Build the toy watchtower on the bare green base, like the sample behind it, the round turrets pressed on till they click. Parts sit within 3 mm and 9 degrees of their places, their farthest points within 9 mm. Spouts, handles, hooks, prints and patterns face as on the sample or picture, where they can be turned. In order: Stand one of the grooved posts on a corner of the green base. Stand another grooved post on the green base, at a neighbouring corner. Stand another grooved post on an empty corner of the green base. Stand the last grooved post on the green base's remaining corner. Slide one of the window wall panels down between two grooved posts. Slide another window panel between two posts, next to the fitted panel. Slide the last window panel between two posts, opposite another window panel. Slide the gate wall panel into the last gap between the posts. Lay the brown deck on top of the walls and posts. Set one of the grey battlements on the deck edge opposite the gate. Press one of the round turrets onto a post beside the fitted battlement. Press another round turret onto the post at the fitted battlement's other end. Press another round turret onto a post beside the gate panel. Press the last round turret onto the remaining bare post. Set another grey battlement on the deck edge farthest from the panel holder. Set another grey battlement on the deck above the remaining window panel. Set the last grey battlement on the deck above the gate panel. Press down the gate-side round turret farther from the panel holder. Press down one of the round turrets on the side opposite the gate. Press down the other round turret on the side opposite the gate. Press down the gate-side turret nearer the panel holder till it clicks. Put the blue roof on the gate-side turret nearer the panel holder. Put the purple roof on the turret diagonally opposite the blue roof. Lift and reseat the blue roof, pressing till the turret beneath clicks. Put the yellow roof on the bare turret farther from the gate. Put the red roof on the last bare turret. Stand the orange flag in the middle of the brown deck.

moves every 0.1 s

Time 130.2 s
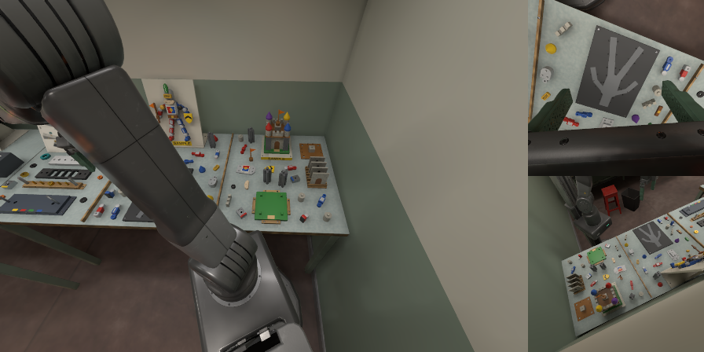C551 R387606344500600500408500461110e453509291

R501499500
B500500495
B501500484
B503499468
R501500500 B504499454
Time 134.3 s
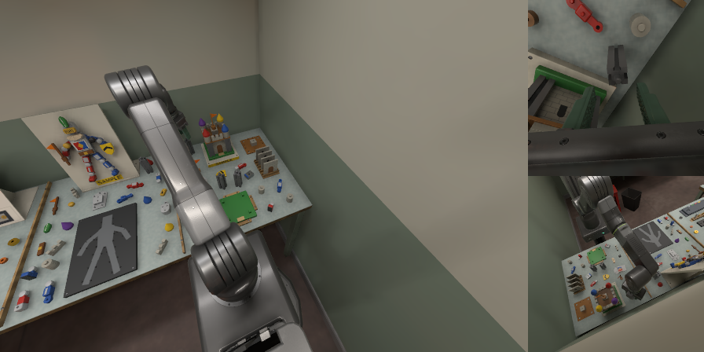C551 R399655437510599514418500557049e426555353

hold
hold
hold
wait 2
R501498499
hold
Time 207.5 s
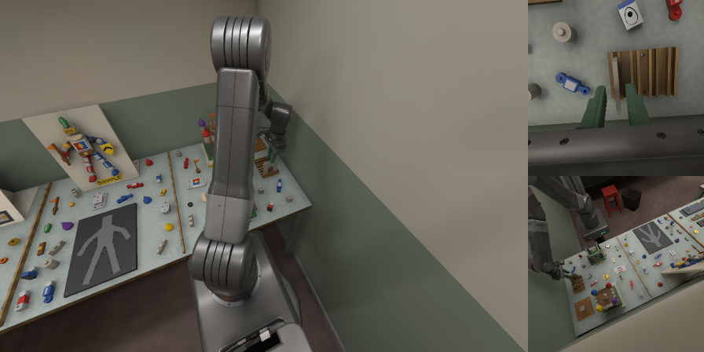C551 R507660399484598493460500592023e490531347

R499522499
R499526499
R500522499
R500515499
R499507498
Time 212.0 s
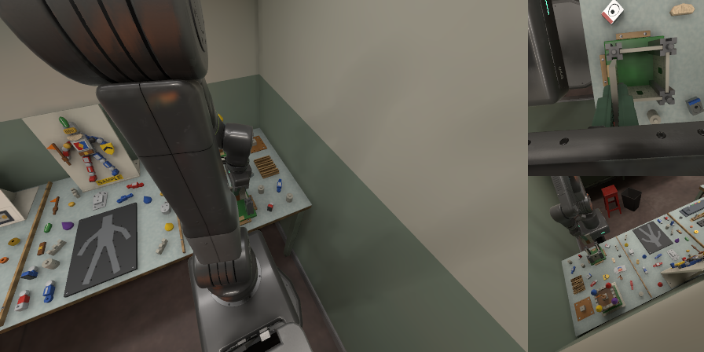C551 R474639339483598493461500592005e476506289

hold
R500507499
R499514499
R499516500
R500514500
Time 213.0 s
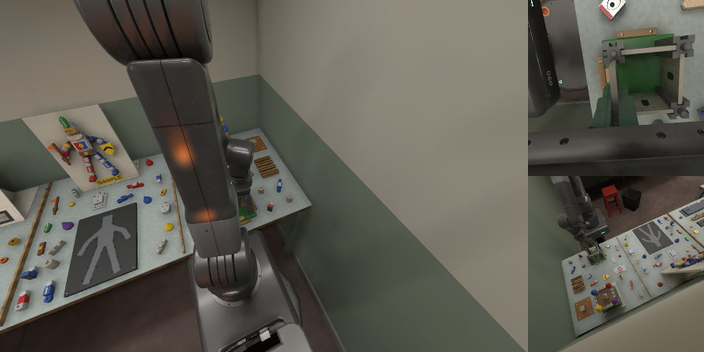C551 R474653339483598493461500592005e473509306

R500527500
R500527500
R500526500
R500520499
R500514499
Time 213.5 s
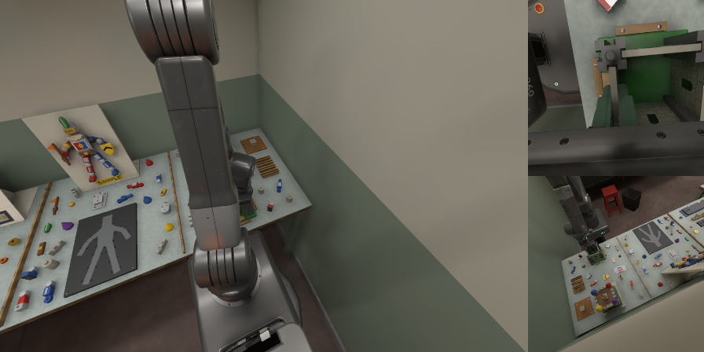C551 R474667339483598493461500592005e471517327

R500510499
R500507500
R500504499
hold
hold
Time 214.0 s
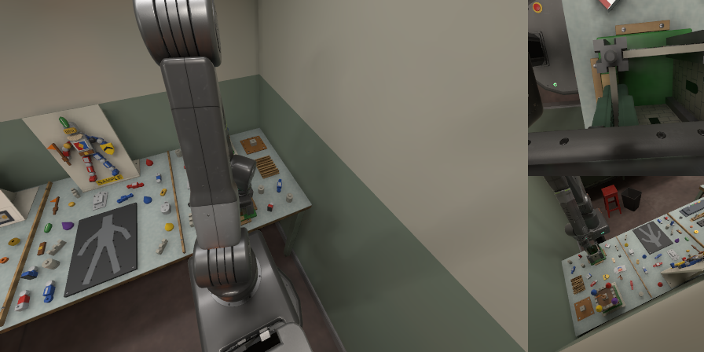C551 R474669339483598494461499592005e470519331

R500500500
hold
hold
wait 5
R500500499500500500515
hold
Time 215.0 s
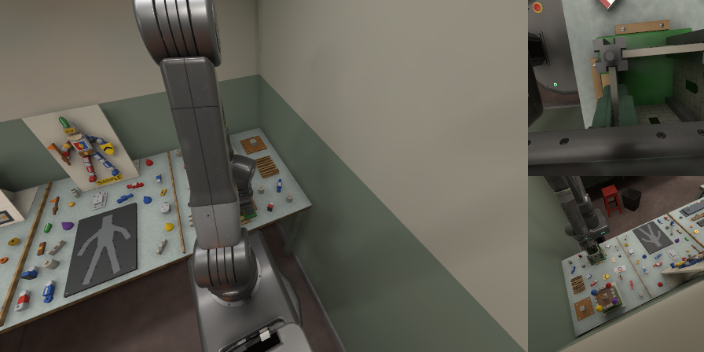C551 R474668339483598494461499592005e470519331

hold
hold
R500499500
R500495500
R500489499
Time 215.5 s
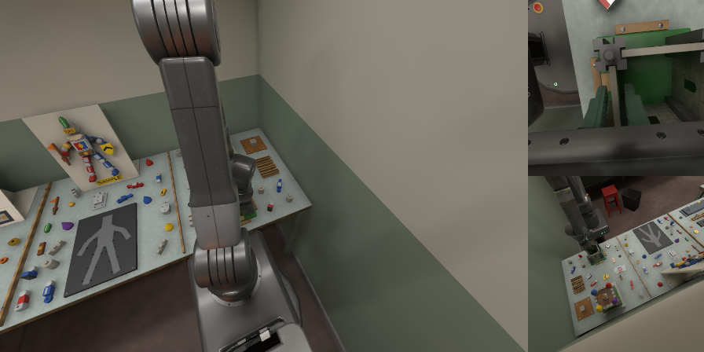C551 R474667339483598493461500592020e470518329

R499479499
R499468499
R500460502500498499500
R501458507500496499500
R503465521501492498500
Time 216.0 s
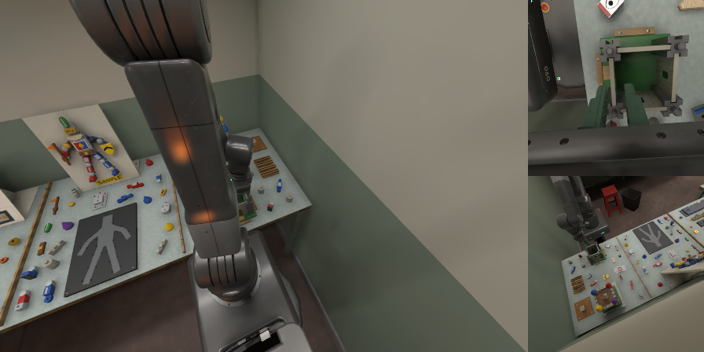C551 R474648342485599493457500590020e473509305

R504477538501485497534
R505492551502480496500
R506506556503478496500
R506514557503478496500
R506516558504478497500
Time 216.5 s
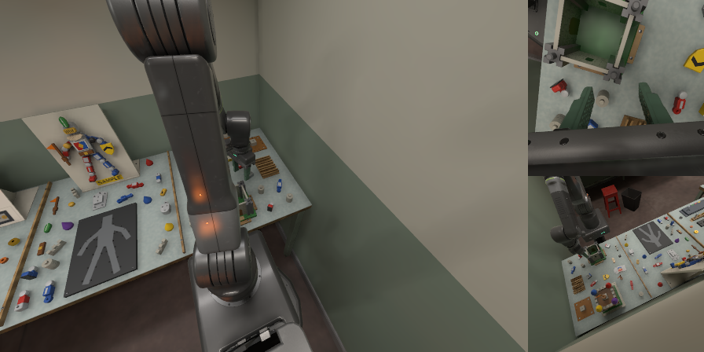C551 R477648370494600493426500568054e472513318

R506516558505477497500
R506515558505477497500
R505515558505477497500
R505515558505477498500
R505515558506478498500
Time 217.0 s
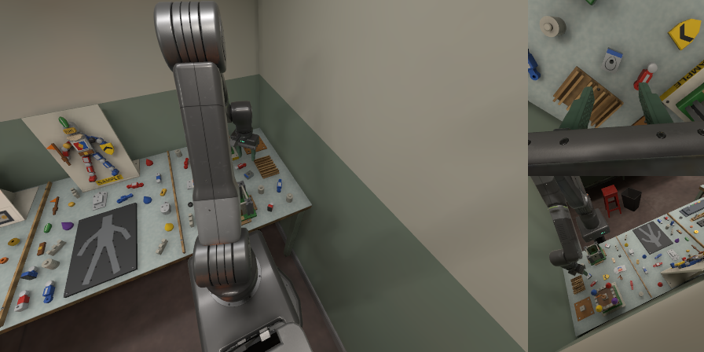C551 R480657402500600501405500530054e470526341

R505515558506478499500
R505515557506477499500
R505514557506477500500
R504514558506477500500
R504514557506478500500
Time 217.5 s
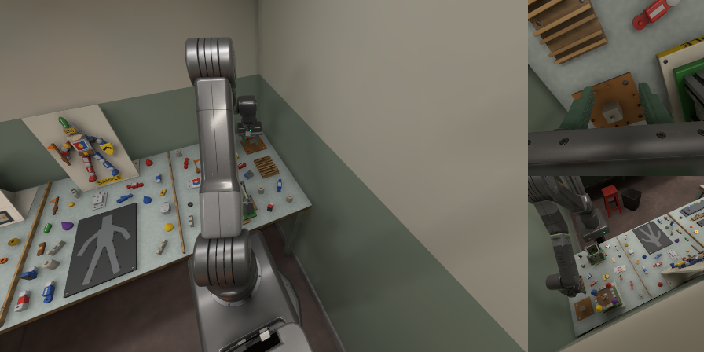C551 R483665434499599510401500487054e471542359

R503513552506480501500
R503511545505482501500
R502509535504486501500
R501506525503490501500
R500503513502494501500
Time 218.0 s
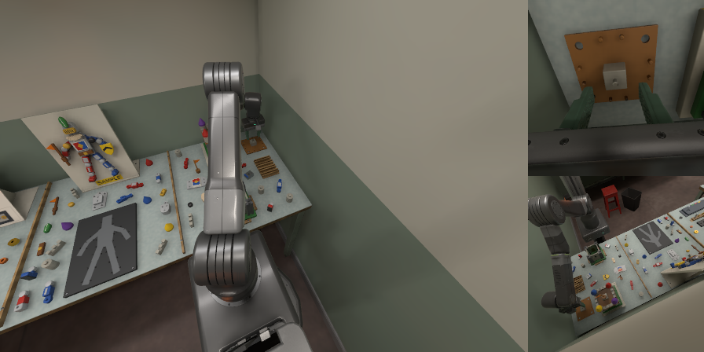C551 R484670455493599515408500460054e474558370

R500500504
hold
hold
R499499499
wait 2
R499498498
hold
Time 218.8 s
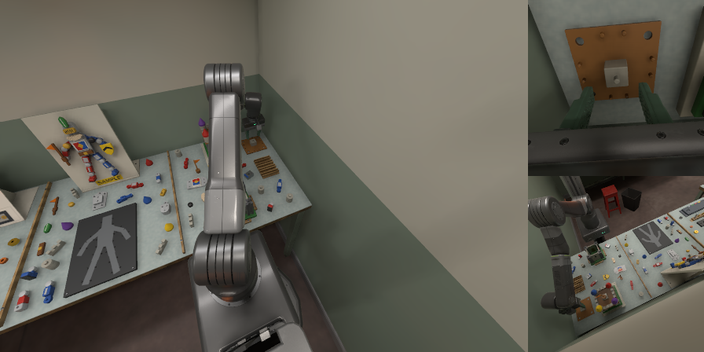C551 R484670455493598516408500460054e474559371

hold
hold
R499506499
R499514498
R499520498500501500500
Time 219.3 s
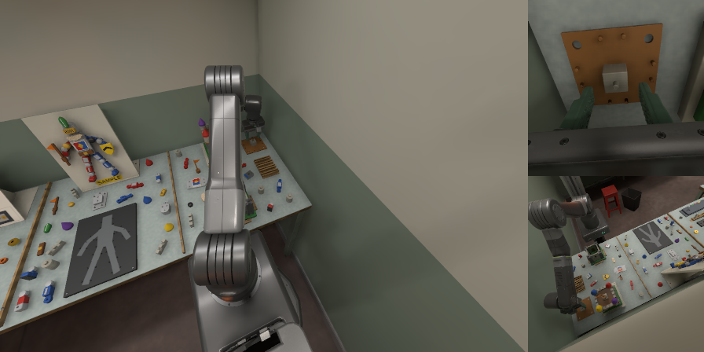C551 R484674455493598516408500460054e474560372

R500522499
R500518499
R500512499
hold
R499501499
